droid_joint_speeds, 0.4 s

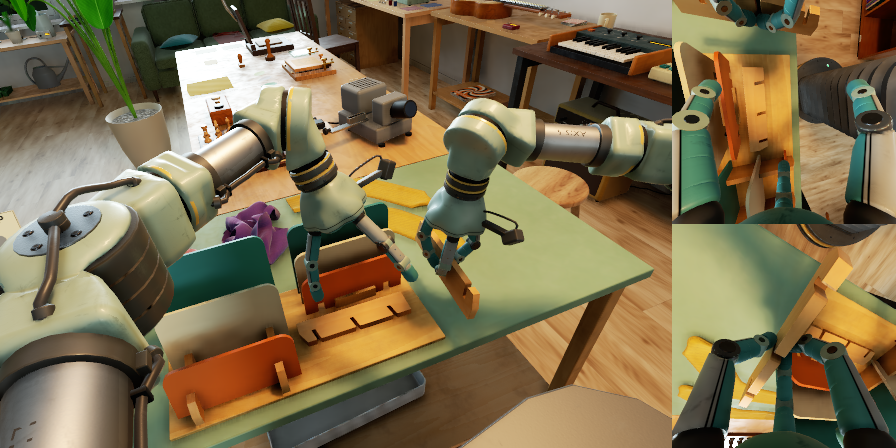R joints 69 52 -70 106 -135 107 123, 489 -258 95, 6 12 -99, 25 96 14, 8, tips 0 -18 146, 8 5 144, -8 5 144. L joints 89 -1 -88 60 -102 105 -133, 500 -112 167, -30 -25 -92, -89 -28 37, 142, tips 0 82 147, 71 -41 146, -71 -41 147. Torso joints 366. Base. Camera 137 108 574, 71 -35 -61, -50 -87 -8

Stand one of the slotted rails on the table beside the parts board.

[-0.01, -0.12, -0.26, -0.20, -0.20, 0.04, -0.17, 1.00, 0.000, 0.000, 0.000, 0.000, 0.000, 0.000, 0.000, 0.000, 0.000, 0.07, -0.04, -0.22, 0.25, -0.22, -0.14, -0.23, 0.00, 0.000, 0.000, 0.000, 0.000, 0.000, 0.000, 0.000, 0.000, 0.000, 0.000, 0.000, 0.000, 0.000]
